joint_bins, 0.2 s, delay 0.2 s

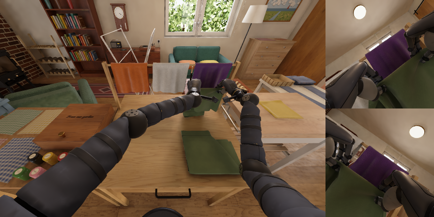R joints 39 20 9 77 51 -43 -34, 758 -359 1062, 71 16 -68, 67 12 73, 3, tips 12 31 124, 21 49 125, 2 49 126, -13 49 123, -28 88 110. L joints 80 -19 -93 37 -5 -43 95, 758 -216 1063, 70 -18 -69, -67 15 -73, 2, tips 18 -34 124, 22 -52 126, 5 -50 125, -12 -47 122, -28 -49 109. Torso joints 718. Base. Head 0 41. Camera 135 -1 1437, 75 0 -66, 0 -100 0

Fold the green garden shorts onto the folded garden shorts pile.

128 128 128 129 128 128 128 0 128 128 128 128 128 128 128 128 128 128 128 128 128 128 128 128 129 128 129 128 127 128 1 128 128 128 128 128 128 128 128 128 128 128 128 128 128 128 128 128 128 128 128 128
